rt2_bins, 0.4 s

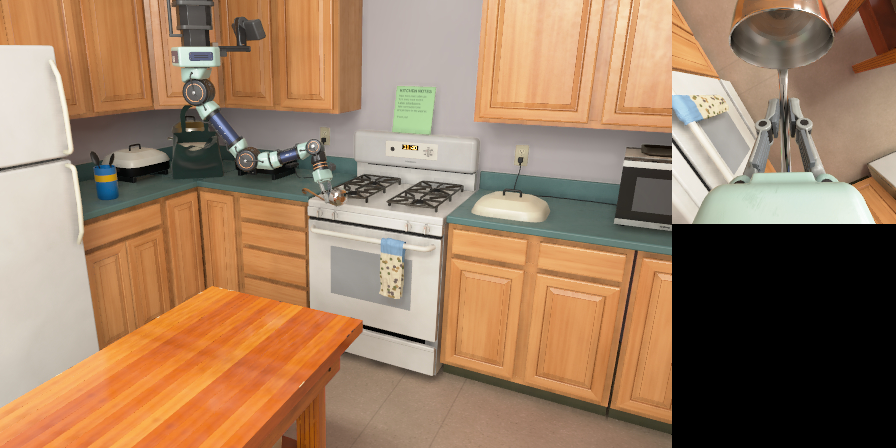R 446 -374 1055, 8 -44 -90, -98 -17 0, 11. Base. Camera -508 -2434 1661, 41 86 -30, 90 -43 0

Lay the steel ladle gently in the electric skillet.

0 128 128 128 128 128 128 254 123 138 135
